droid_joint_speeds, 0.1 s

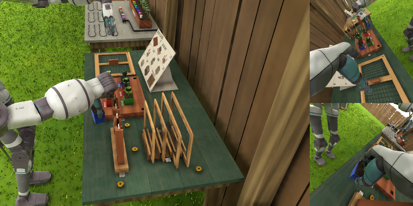R joints 35 50 -37 97 91 -83 -77, 533 -269 115, 0 1 -100, -25 97 1, 49, tips 22 22 153, 34 92 154, 10 92 154. L joints 51 60 -35 82 102 -85 -69, 641 455 277, 0 0 -100, -17 99 0, 119, tips 22 14 152, 30 -130 154, 6 -130 154. Torso joints 564. Base. Camera 569 -1377 939, 18 79 -58, 98 -20 3

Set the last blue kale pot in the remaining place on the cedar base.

[0.36, -0.22, -0.14, 0.05, 0.04, -0.42, -0.15, 0.71, 0.000, 0.000, 0.000, 0.000, 0.000, 0.000, 0.000, 0.000, 0.000, 0.00, 0.01, 0.00, 0.02, 0.00, 0.01, 0.01, 0.00, 0.000, 0.000, 0.000, 0.000, 0.000, 0.000, 0.000, 0.000, 0.000, 0.000, 0.000, 0.000, 0.00]
